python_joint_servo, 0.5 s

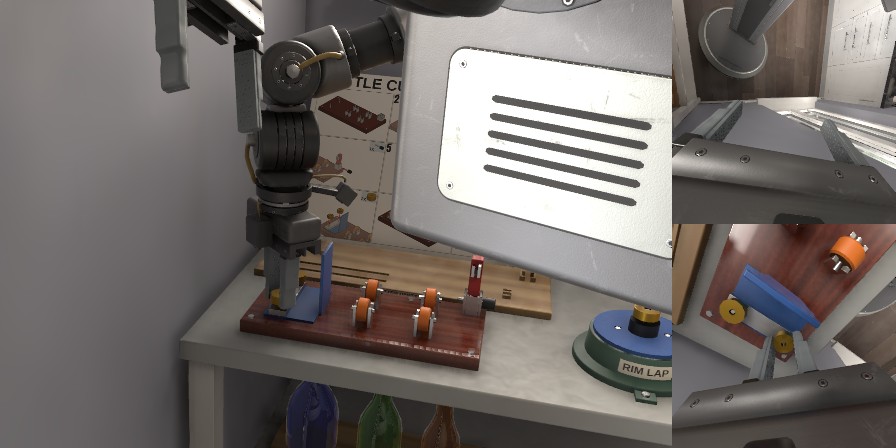R joints 70 24 -96 78 -72 -15 70, 534 -208 907, 0 0 -100, -95 30 0, 25. L joints 123 -13 -124 93 -70 59 -163, 393 46 1222, -42 34 -84, -19 88 44, 110. Torso joints 911. Camera -72 497 1358, 56 -75 -35, -79 -61 5
right.servo_j([1.218, 0.422, -1.678, 1.360, -1.253, -0.265, 1.221])
right.gripper.move(0.025)
left.servo_j([2.151, -0.225, -2.161, 1.615, -1.215, 1.032, -2.839])
left.gripper.move(0.110)
torso.move(0.911)

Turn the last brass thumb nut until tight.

right.servo_j([1.182, 0.427, -1.606, 1.352, -1.298, -0.301, 2.406])
right.gripper.move(0.022)
left.servo_j([2.152, -0.222, -2.156, 1.620, -1.215, 1.029, -2.833])
